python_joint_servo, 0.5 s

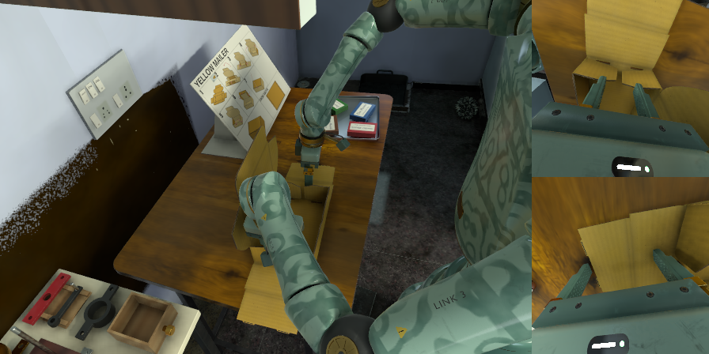R joints 91 27 -124 84 100 -58 70, 501 -174 14, 5 3 -100, -13 99 2, 109. L joints 58 30 -64 91 93 -104 -4, 493 127 75, 2 -15 -99, 100 2 2, 49. Torso joints 319. Base. Camera 295 527 730, 32 -64 -70, -93 -33 -13
right.servo_j([1.590, 0.470, -2.172, 1.468, 1.750, -1.007, 1.214])
right.gripper.move(0.109)
left.servo_j([1.016, 0.515, -1.119, 1.589, 1.631, -1.820, -0.061])
left.gripper.move(0.049)
torso.move(0.319)
base.move(0.000, 0.000, 0.000)

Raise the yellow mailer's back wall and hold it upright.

right.servo_j([1.584, 0.446, -2.154, 1.458, 1.760, -1.002, 1.220])
right.gripper.move(0.110)
left.servo_j([0.999, 0.509, -1.124, 1.566, 1.614, -1.807, -0.079])
left.gripper.move(0.051)
torso.move(0.318)
